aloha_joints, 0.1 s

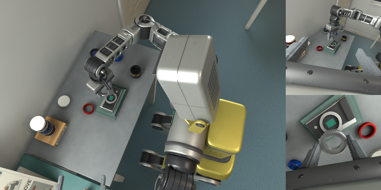R joints 87 26 -79 98 -91 100 -85, 434 -72 818, 0 0 -100, 39 92 0, 58. L joints 7 63 42 112 -42 86 -37, 320 302 1048, 30 -93 -21, -95 -30 -7, 110. Torso joints 232. Base. Camera 140 264 1737, 12 -36 -92, -96 -29 -1
[0.123, 1.100, 0.732, 1.963, -0.724, 1.505, -0.646, 1.00, 1.521, 0.451, -1.372, 1.713, -1.595, 1.753, -1.486, 0.53, 0.232, 0.000, 0.000, 0.000]

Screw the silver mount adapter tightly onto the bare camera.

[0.123, 1.100, 0.732, 1.964, -0.725, 1.504, -0.646, 1.00, 1.522, 0.444, -1.370, 1.742, -1.589, 1.756, -1.483, 0.44, 0.232, 0.000, 0.000, 0.000]
